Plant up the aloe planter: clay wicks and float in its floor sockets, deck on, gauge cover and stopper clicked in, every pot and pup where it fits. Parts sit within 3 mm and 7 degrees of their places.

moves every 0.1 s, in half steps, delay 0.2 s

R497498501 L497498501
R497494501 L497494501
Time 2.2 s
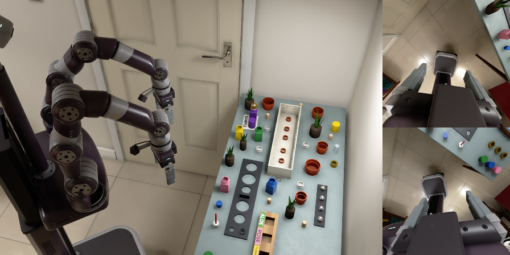C544 R462775477500600500543500410094e406681465 L459786559499600500542500409094e399694553

R497484501e500484500 L498484499e500484500
R498468499e500468500 L498468499e500468500
R498454499e500458500 L498454499e500458500
R496446500e494456499 L496446500e496454500
R497446501e496456500 L497446501e496454500
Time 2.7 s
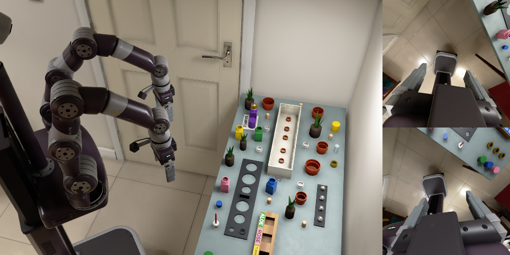C544 R462770477500600500543500410094e405678465 L459782559499600500542500409094e399691553

R497452501e500456500 L497452501e500456500
R497458501e502456501 L497458501e502458501
R497456501e500456500 L498456499e500456500
R498456499e500456500 L498456499e500458500
R498458499e500458500 L497458501e500458500
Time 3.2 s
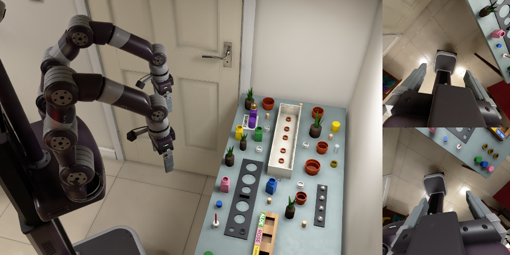C544 R462757477500600500543500409094e405666465 L459769559499600500542500409094e398679553

R496458500e500458500 L497458501e500458500
R496456500e500458500 L497456501e500458500
R497462501e502458501 L496462500e502458501
R497474501e506464501 L496474500e504466500
hold
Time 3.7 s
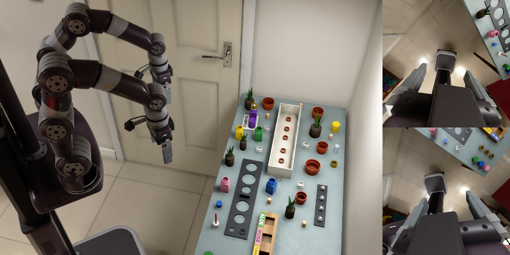C544 R462746477500600500543500410094e405655465 L459758559499600500542500409094e399668553

hold
L498498499
hold
hold
B501500499
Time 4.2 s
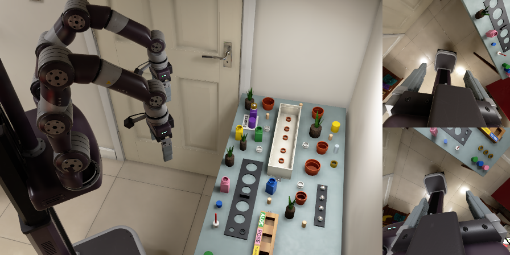C544 R462744477500600500543500409094e406651465 L459756559499600500542500409094e399664553

L497498501 B505502494
B512504486
B521506477
B529508468
B536510459
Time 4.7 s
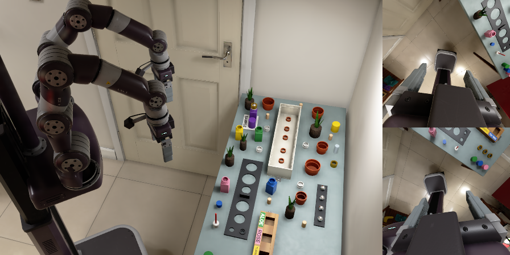C544 R463744476500600501540501408094e407651466 L462755558500600500540500408094e402664554

B543511451
B550512445
B555513439
B560514433
B564515428
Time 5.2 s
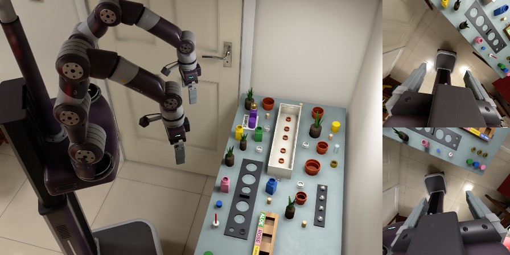C544 R476744474500600500524500403094e417651471 L489756554499600500524500403094e426664559

B567516425
B569516423
B570516421
B571516421
B570516422
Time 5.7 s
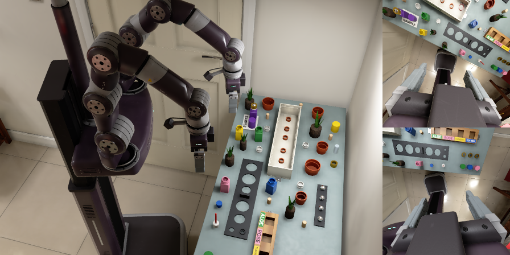C544 R495744464500600500497500400094e437651478 L529756539499600500497500400094e468664560

B568516424
B565515427
B561514432
B556514437
B551513442
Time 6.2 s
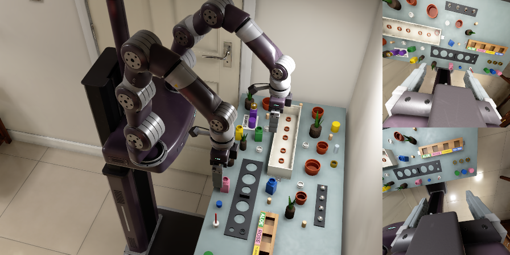C544 R511744449500600500470500405094e458651478 L564756511499600500470500405094e512664549

B545511449
B538510457
B531508465
B523507474
B515504483
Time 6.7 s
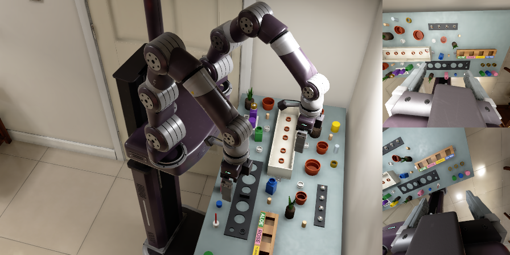C544 R519744437500600501452500412094e473651475 L583756488499600501452500412094e540664534

B507502492
hold
hold
hold
hold
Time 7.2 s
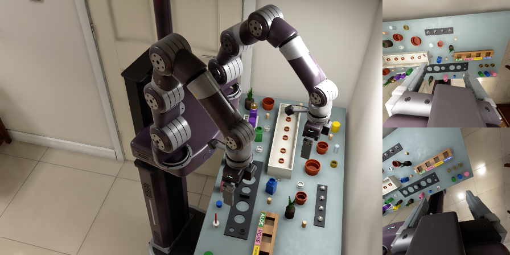C544 R520744434500600500449500414094e477651474 L586756482500600501448500414094e547663528

hold
hold
hold
hold
hold
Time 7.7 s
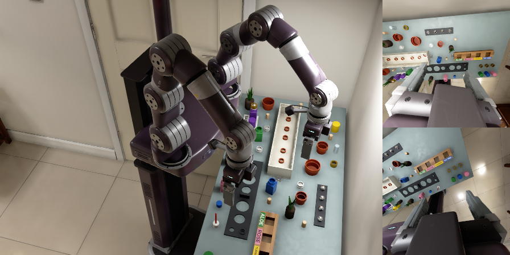C544 R520744434500600501449500414094e478651474 L586756482499600501449500414094e547664528

hold
L501526494500496500460
L503554483500494500460
L505580475500492500460
L505594471498490499480
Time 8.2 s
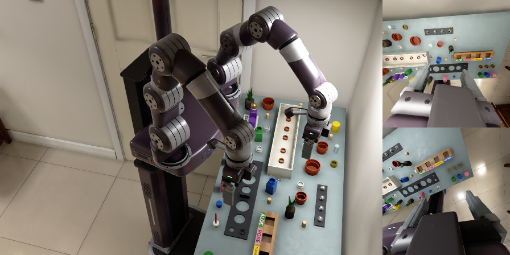C544 R520744434500600500449500414094e478651474 L586758481500600501449500414076e548665527

L506604469498488499500
L506604469498486499500
L505604468498486499500
L505604468498488499500
L506606469498488499500
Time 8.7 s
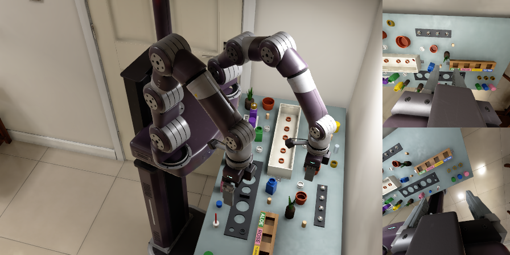C544 R520744434500600500449500414094e478651474 L588785473499600501459501409034e556679515

L506606469497488498500
L504606472497488498500
L504606477497488498500
L503604488498492499500
L502598497498496499500
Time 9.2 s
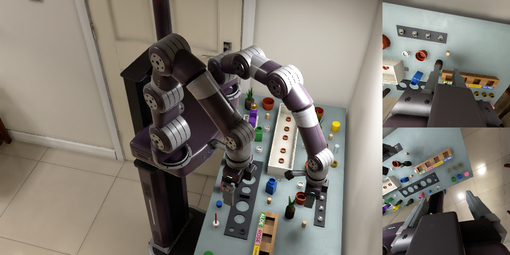C544 R520744434500600500449500414094e478651474 L589813465499600501469501405034e562701503

L500578500
L499552502
L499526502
hold
hold
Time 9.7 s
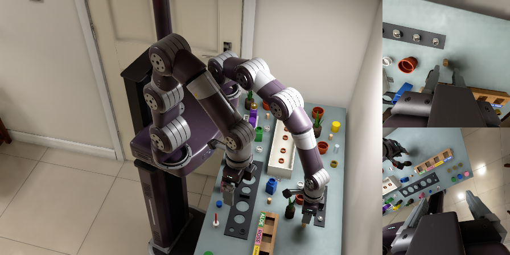C544 R520744434500600500449500414094e478651474 L589834464500600501472500404034e564720499

hold
hold
hold
L501496503
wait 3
L497524505
L494548506
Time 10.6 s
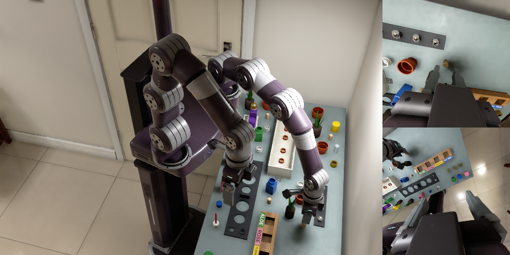C544 R520744434500600501449500414094e478651474 L590834464500600500472500404034e564721499

L495554504
L499542502
L499526502
hold
L499500502
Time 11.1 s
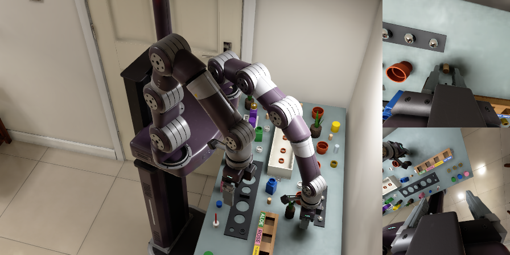C544 R520744434500600501449500414094e478651474 L589844464500600500472500404034e565730498

L500498504498500499478
hold
L499498502
hold
hold
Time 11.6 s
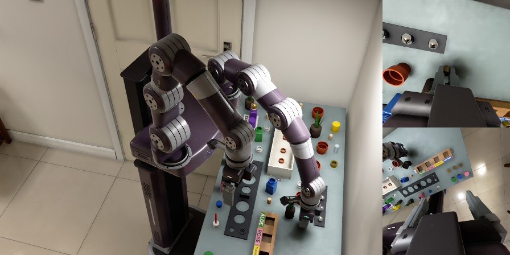C544 R520744434500600501449500414094e478651474 L589845465500600500472500404015e565731499

hold
L499470502
L499440502
L499412502
L499398506
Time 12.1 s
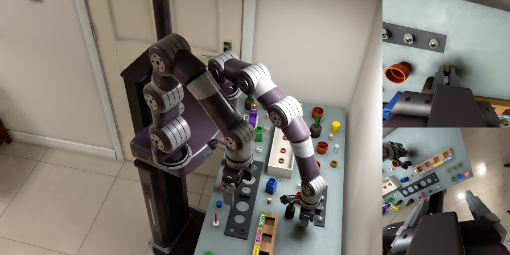C544 R520744434500600501449500414094e478651474 L589842464500600499472499404015e565729499

L498398520
L498408538
L499430569
L501452593
L501472609
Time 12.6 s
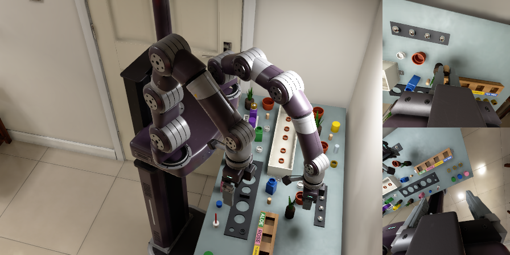C544 R520744434500600501449501414094e478651474 L589818469501600499472499404015e563707503

L501486614
L502496617
L502500617
L500500616
L500500616
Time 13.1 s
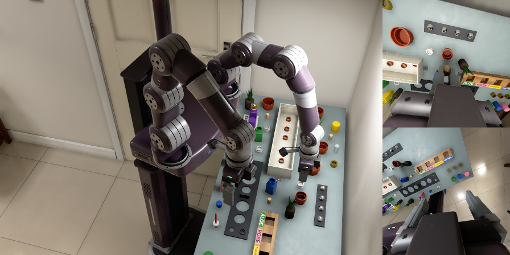C544 R520744434500600501449501414094e478651474 L590813494500600499472499404015e567693516

L500500616
L500500616
L500500616
L500502616
L499502617503500499500
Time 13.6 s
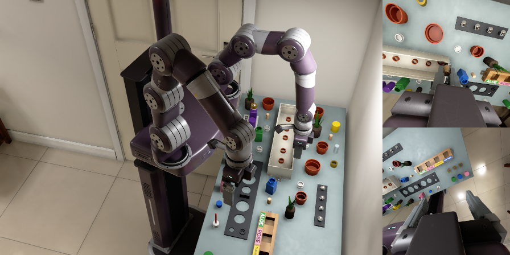C544 R520744434500600501449501414094e478651474 L590813523500600498472499404015e573688533

L499500617
L499502617
L497504616
L498512615
L498524610
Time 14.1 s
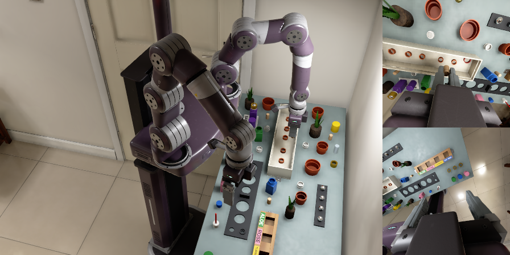C544 R520744434500600501449501414094e478651474 L591814555500600499472499404015e576687555

L498544596
L496562574
L495580544
L497588517
L498574503
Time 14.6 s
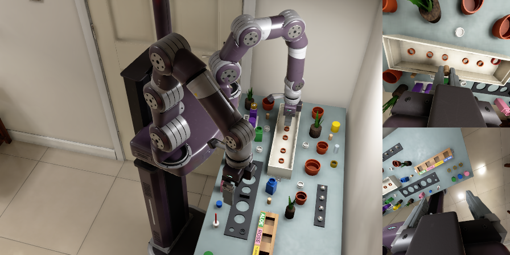C544 R520744434500600500449500414094e478651474 L591824578500600499472499404015e578696575

L497552501
L497526501
hold
hold
hold
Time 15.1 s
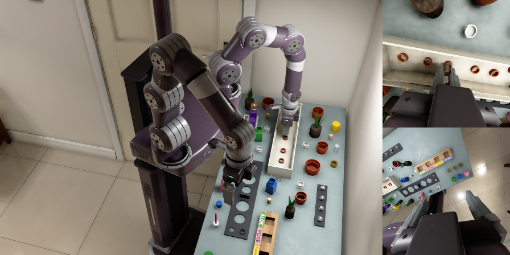C544 R520744434500600500449500414094e478651474 L590839580500600499472499404015e580712577

hold
hold
L498498499
L498498496
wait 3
L498500499
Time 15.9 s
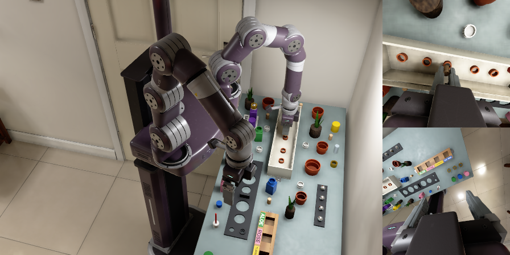C544 R520744434500600500449500414094e478651474 L590839579500600499472499404015e579712577

L498500496
L499502495
L499506497
L498510499
L498510499
L498510499
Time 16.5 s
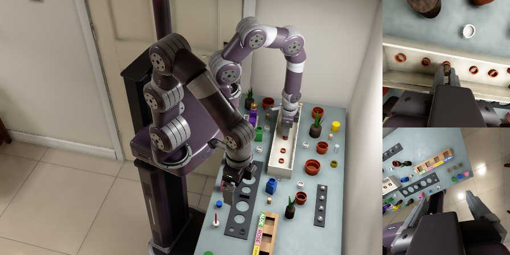C544 R520744434500600500449500414094e478651474 L590840578500600499472499404015e580713576

L497510501
L497510501
L500508500
L498506499500500500512
hold
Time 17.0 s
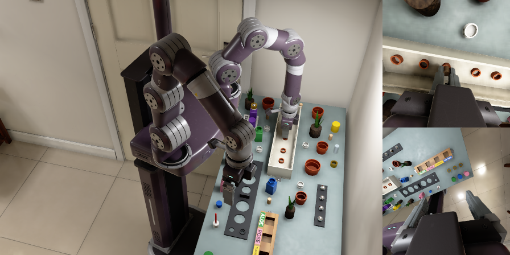C544 R520744434500600500449500414094e478651474 L590843578500600499472499404015e580716576

hold
hold
hold
hold
L497470501
L497438501
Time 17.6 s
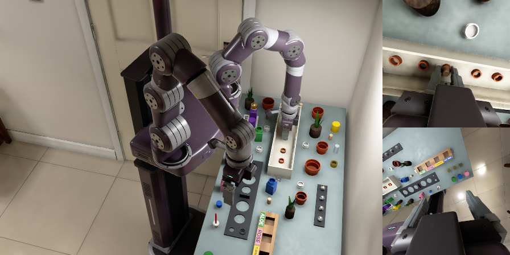C544 R520744434500600500449500414094e478651474 L590844578500600499472499404027e580717576

L498410503
Re500502500 L492400509500500500507e499402509
Re498502499 L483410534e488412528
L471434562e470438547
L460460588502500501500e460464565
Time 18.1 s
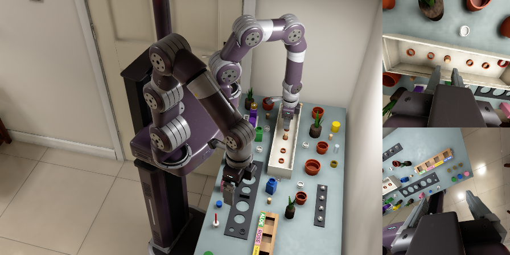C544 R520744434500600500449500414094e478651474 L590828579501600499472500404029e578701577

L452480602
L449502607
L452522602
L462546585
L473564563
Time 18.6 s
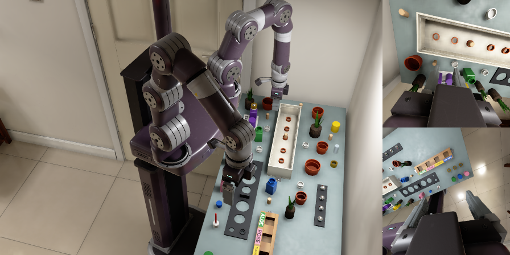C544 R520744434500600501449500414094e478650473 L580819603500600499472500404034e569692594

L484564535
Re500502500 L492552514e499552513
L495528501e497530501
L497508498
hold
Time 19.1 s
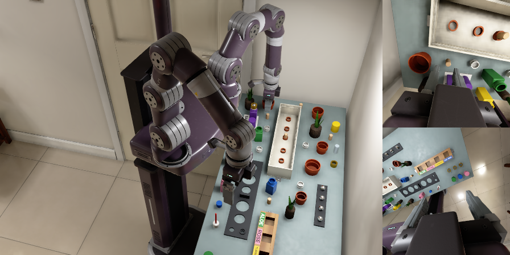C544 R520744434500600500449500414094e478650474 L575834615500600499472499404034e566706606

hold
Re498500499 L500524496e502526497
Re502500501 L501548491500498500500e501550491
Re501500498 L501552491e499554490
L500540496e502542497
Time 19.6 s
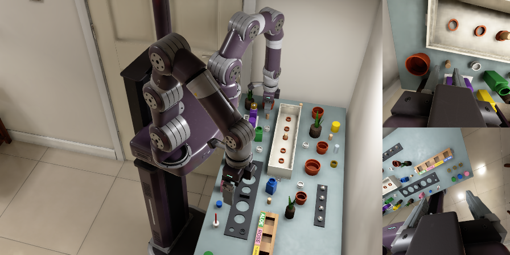C544 R520744434500600500449500414094e478651474 L575838614500600500472500404034e566709606

Re499502502 L499524497e503526499
L497510498
hold
hold
hold
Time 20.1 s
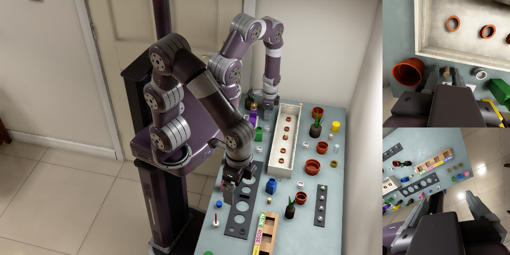C544 R520744434500600500449500414094e478651474 L575846613500600500473500404034e566719605

L500498500500500500478
hold
hold
hold
hold
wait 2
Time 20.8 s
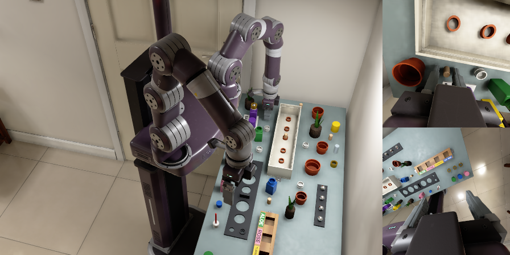C544 R520744434500600500449500414094e478651474 L575845613500600500473500404034e566719605

hold
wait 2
L498472499
L498444499
L498418499
L499404497
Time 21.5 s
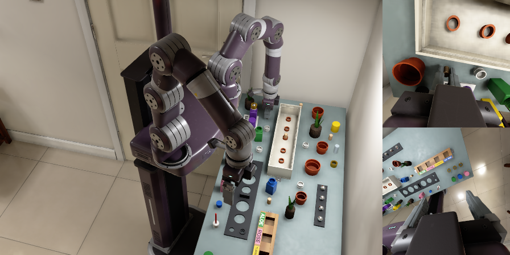C544 R520744434500600500449500414094e478651474 L575844613500600500473500404015e566717605

L507398495
L521404491
L546426488
L571454486
L586486483
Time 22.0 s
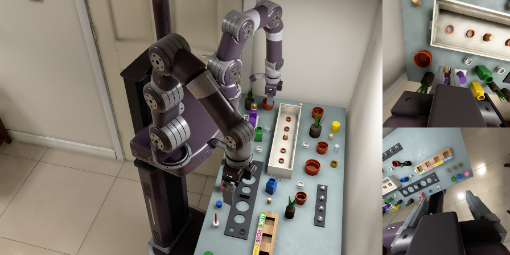C544 R520744434500600500449500414094e478651474 L577820613500600500473500404015e561696599

L586514483
L568546486
L544572491
L521586496
L505588499
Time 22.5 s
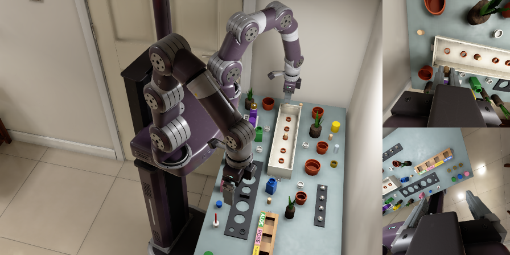C544 R520744434500600500449500414094e478651474 L597819609499600500473500404015e571699593

L498570499
L498548499
L497524498
hold
hold
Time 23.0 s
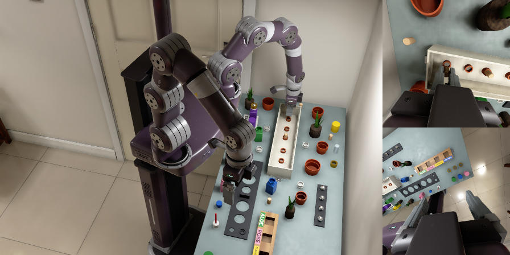C544 R520744434500600500449500414094e478651474 L600839608500600500473500404015e577716595

hold
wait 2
L498500499
L499500497
L499504497
L498506499
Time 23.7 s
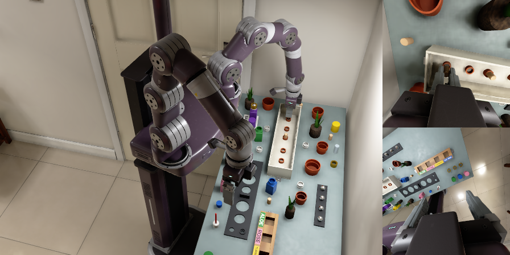C544 R520744434500600500449500414094e478651474 L599840608500600500473500404015e577717596

L498508499
L498506499
L498506499
L498508499
L498508499
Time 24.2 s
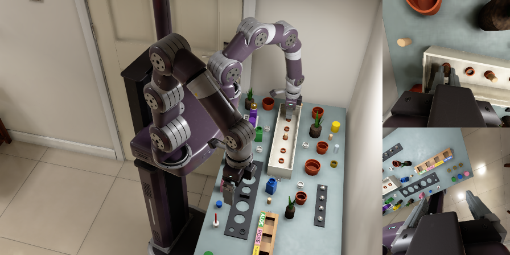C544 R520744434500600500449500414094e478651474 L599842608500600500473500404015e578719596

L498508499500500500512
hold
hold
hold
hold
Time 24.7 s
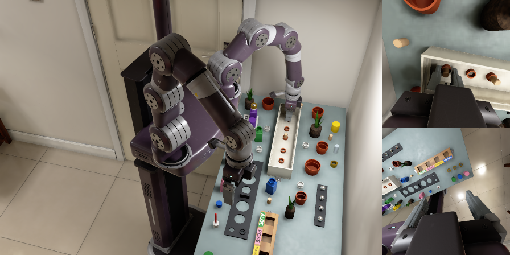C544 R520744434500600500449500414094e478651474 L599844608500600500473500404027e578721596

hold
hold
hold
hold
L497472501
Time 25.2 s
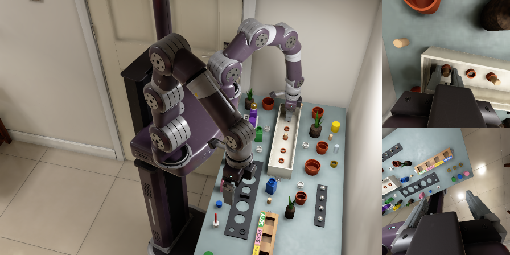C544 R520744434500600500449500414094e478651474 L599844608500600500473500404027e578721596

L497444501
L498418499
L500406500500500500507
L511408513
L524424530
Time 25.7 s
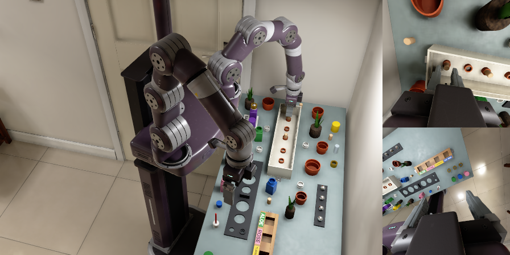C544 R520744434500600500449500414094e478651474 L599835608500600500473500404027e576712595

L543448550
L556474567
L560502572
L558526568500502500500
L543550550
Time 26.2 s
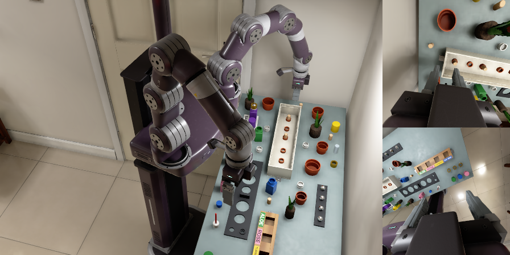C544 R520744434500600500449500414094e478651474 L608818618500600500473500404034e575703597

L526566531
L511560513
L502544504
L498524499
hold
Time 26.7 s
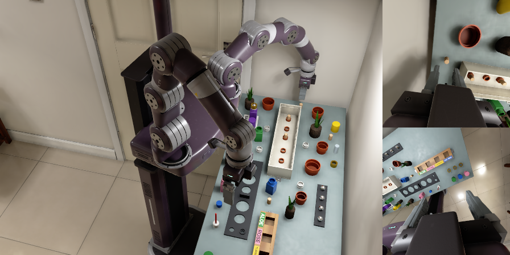C544 R520744434500600500449500414094e478651474 L618831630499600499472499404034e580721603

hold
hold
L499524497
L499548495
L498552496
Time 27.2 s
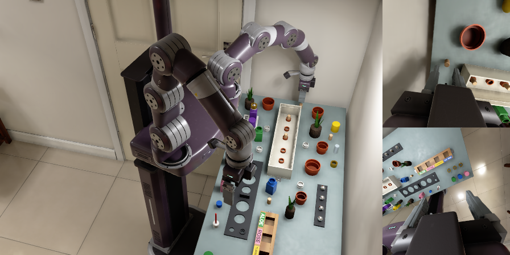C544 R520744434500600500449500414094e478651474 L618834630500600500472500404034e580724604

L498540499
L498524499
hold
hold
L498498499501500498478
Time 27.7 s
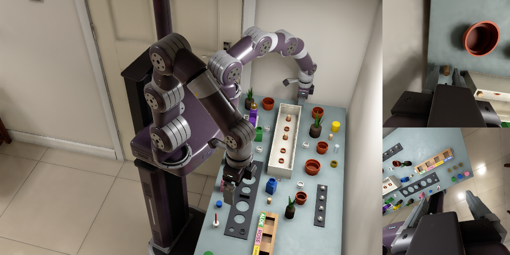C544 R520744434500600500449500414094e478651474 L618845629500600500472499404034e581734604

L498498499
hold
hold
hold
hold
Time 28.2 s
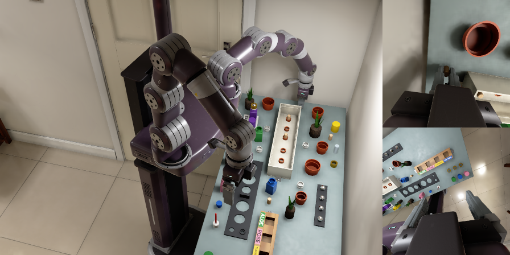C544 R520744434500600500449500414094e478651474 L618845629500600500472500404015e581734604

hold
L498470499
L498440499
L498412499
L496398495
L487398483
L476410465
